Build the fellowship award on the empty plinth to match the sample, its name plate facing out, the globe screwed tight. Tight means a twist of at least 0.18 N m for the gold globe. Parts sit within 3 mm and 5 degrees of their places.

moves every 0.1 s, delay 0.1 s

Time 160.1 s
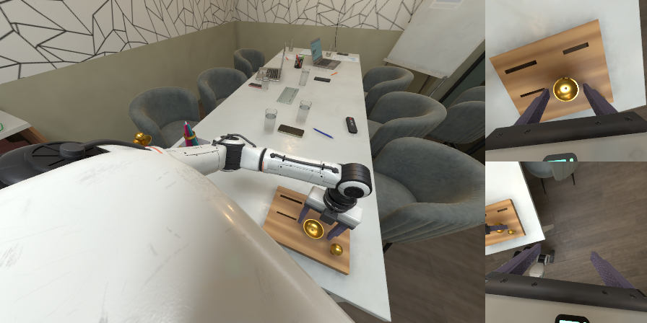C547 R628564237500600500567500425128e607516168 L557638308500600500583500444086e487574334 E548547

L500505500
L500502500500500500500
hold
hold
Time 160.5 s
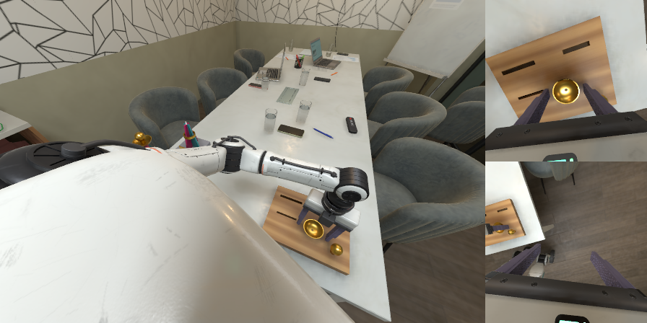C547 R628564237500600500567500425128e607516168 L557640308500600500582500443086e487575334 E548547

L500499500500500500460
L500500500500500500460
L500500500500500500460
L500501500
L500500500500500500460
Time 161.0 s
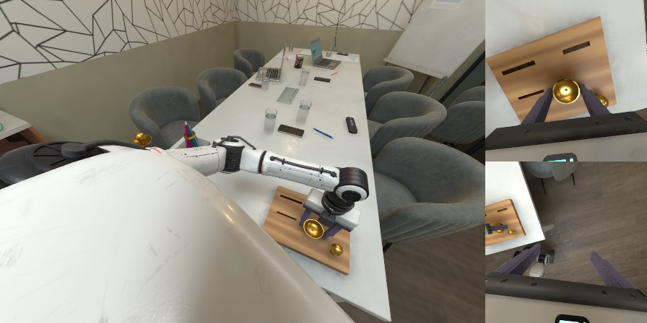C547 R628564237500600500567500425128e607516168 L557640308500600500583500443064e487575334 E548547

L500500500500500500490
L500500500500500500490
L500500500500500500490
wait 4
L500492500
L500484500
L497476503e500488508
L491472507
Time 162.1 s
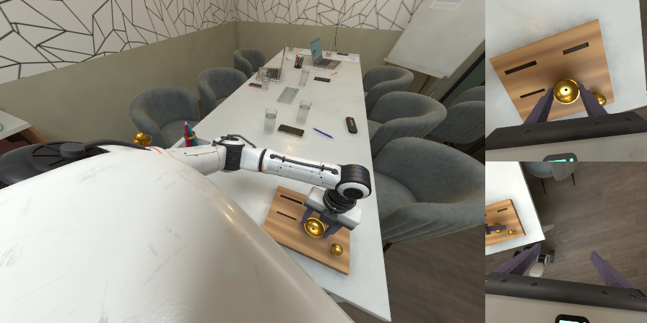C547 R628564237500600500567500425128e607516168 L557636308500600500583500444064e487574334 E548547

L480475517
L470481526
L463486531
L461488533
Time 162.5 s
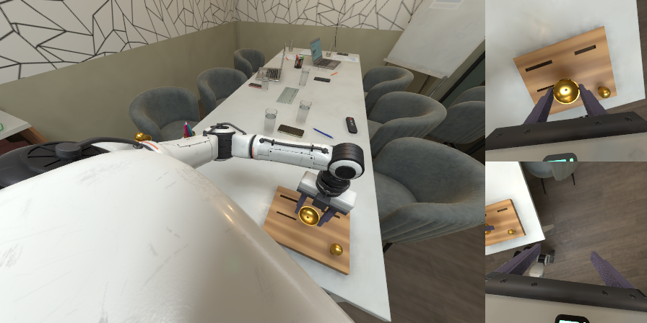C547 R628564237500600500567500425128e607516168 L549626315501600500583500444064e479569341 E548547

L461488533
L461489533
L461489533
L461488533e457481508
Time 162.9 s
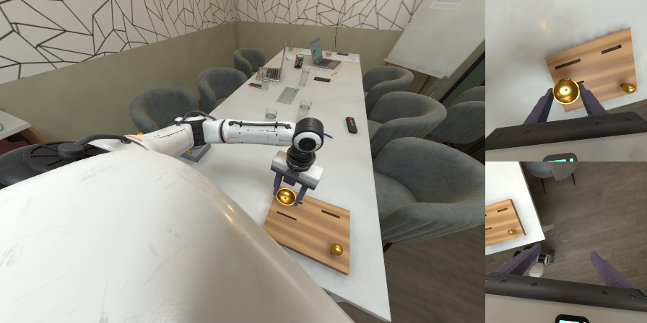C547 R628564237500600500567500425128e607516168 L532620330501600500582499443064e459565348 E548547

L461488533
L461489533
L461489533
L461488533
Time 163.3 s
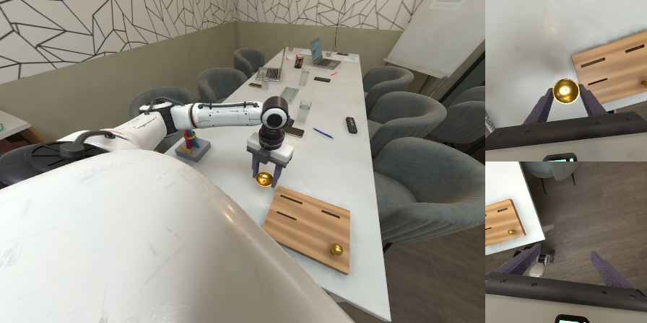C547 R628564237500600500567500425128e607517168 L514615345501600500582500443064e439556350 E548547

L461488533
L461489533
L461489534
L461488534
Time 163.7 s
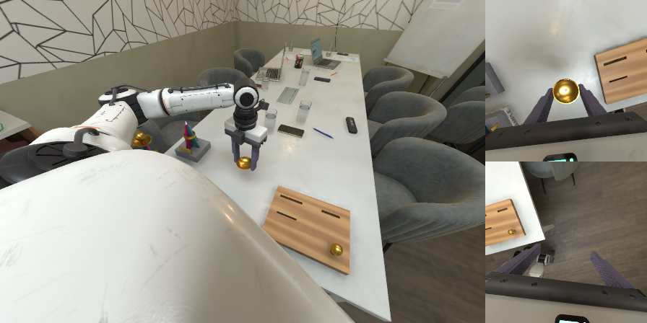C547 R628564237500600500567500425128e607517168 L497610359501600500582499443064e423547347 E548547

L461488533
L461488533
L461488533
L461489533
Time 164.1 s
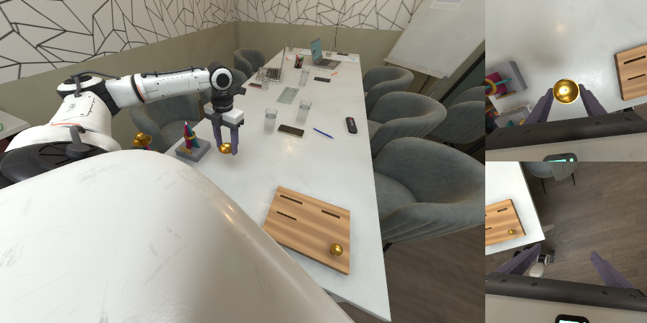C547 R628564237500600500567500425128e607517168 L479604374501600500582499443064e411539342 E548547

L461489533
L461488533
L461488534
L461488534
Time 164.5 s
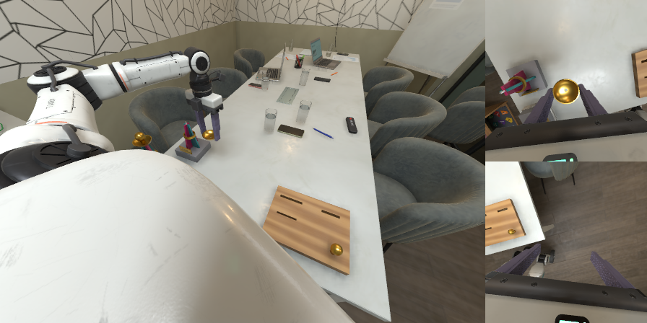C547 R628564237500600500567500425128e607517168 L460599391501600499582499443064e406534338 E548547

L461488533
L461489533
L461492534
L463495533
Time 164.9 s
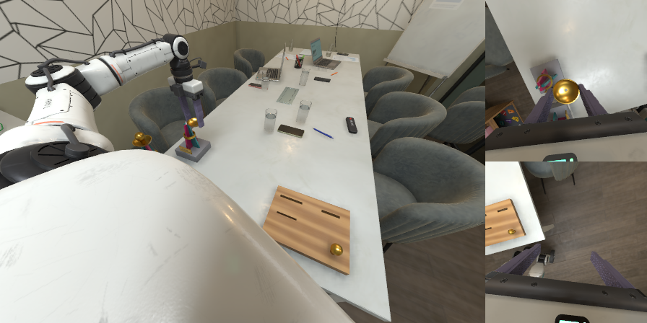C547 R628564237500600500567500425128e607517168 L444594404501600499582499443064e407534339 E548547

L473502524
L484509514
L493508507
L498505502
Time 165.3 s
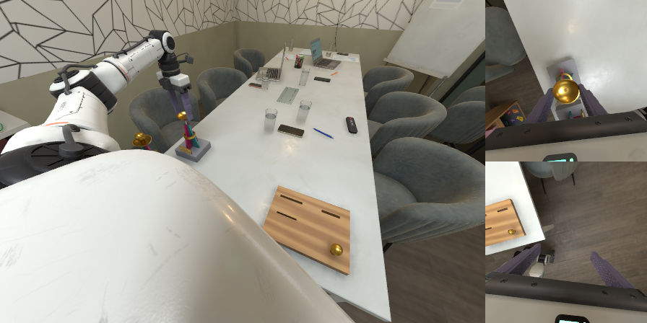C547 R628564237500600500567500425128e607516168 L432595414501600500582499443064e411538342 E548547

L501503500
L501503500
hold
L500501500
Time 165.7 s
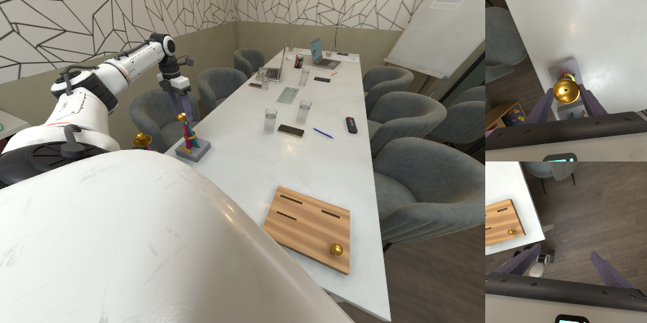C547 R628564237500600500567500425128e607516168 L432597414500600500582500443064e411538342 E548547

L500501500
L500501500
hold
hold
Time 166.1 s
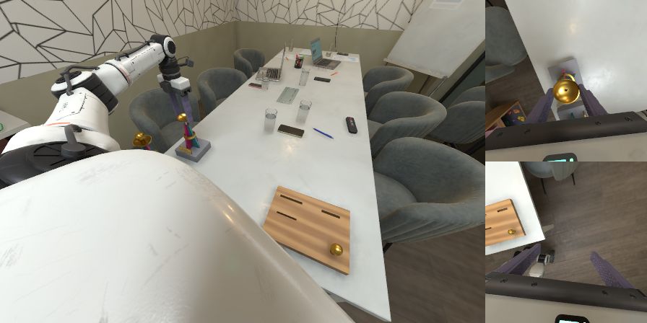C547 R628564237500600500567500425128e607516168 L432597414500600500583500444064e411538342 E548547

hold
L500501499
L500502499
L500503500
L500504500
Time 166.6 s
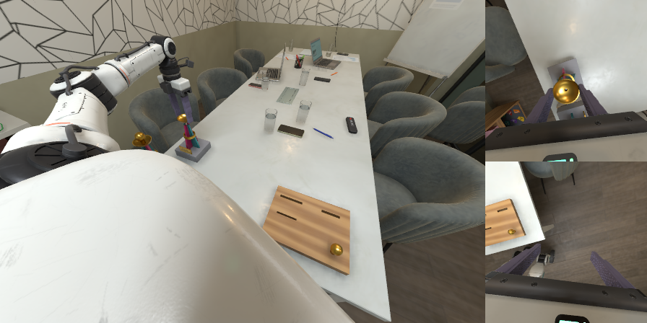C547 R628564237500600500567500425128e607516168 L432598414500600500583500444064e411538342 E548547

L500505500
L500505500
L500505500
L500505500
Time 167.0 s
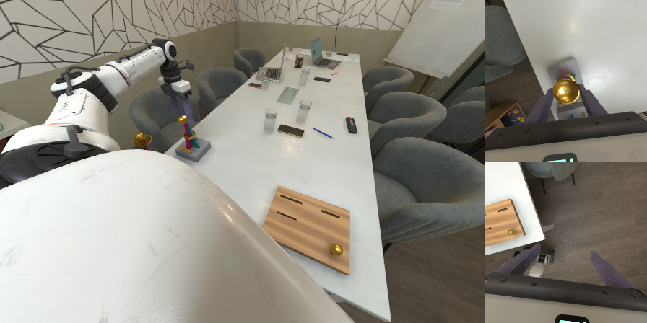C547 R628564237500600500567500425128e607516168 L432600414500600500583500444064e411538342 E548547

L500504500
L500504500
L500504500
L500504500
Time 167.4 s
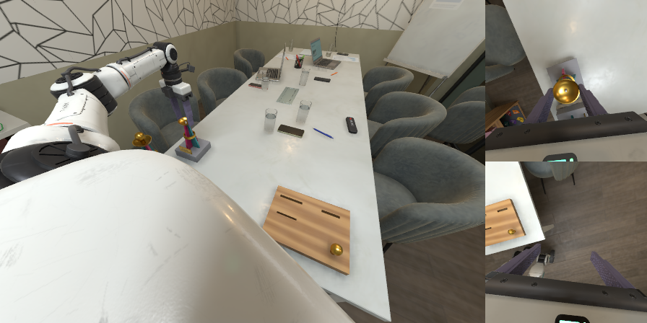C547 R628564237500600500567500425128e607516168 L432602414500600500583500444064e411538342 E548547

L500503500
hold
hold
L500500500
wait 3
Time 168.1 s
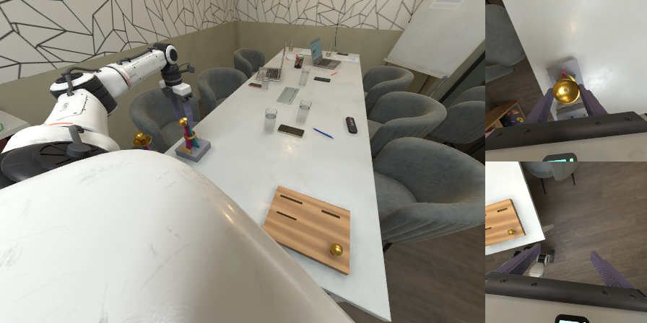C547 R628564237500600500567500425128e607517168 L432602414500600500583500444064e411539342 E548547

L500501500500500500510
hold
hold
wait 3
L500496500
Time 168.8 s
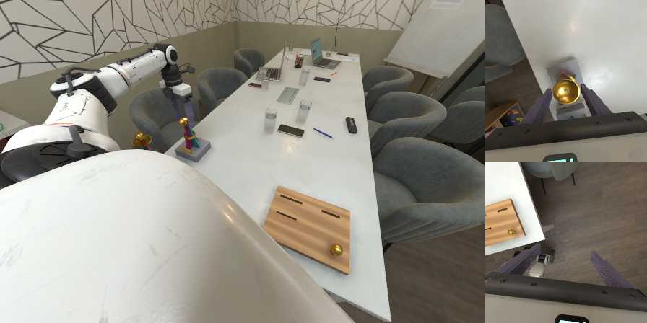C547 R628564237500600500567500425128e607516168 L432603414500600500583500444074e411539342 E548547

L500489500
L505484495500499500500
L517483485500498500500
L528485476500497500500
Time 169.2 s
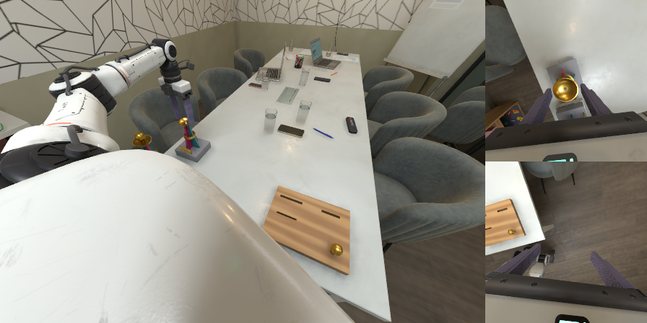C547 R628564237500600500567500425128e607516168 L433599413500600500583500444074e410538342 E548547

L535493468500496500500
L539501463499496500485
L541506462499496500500
L541508463499495499500
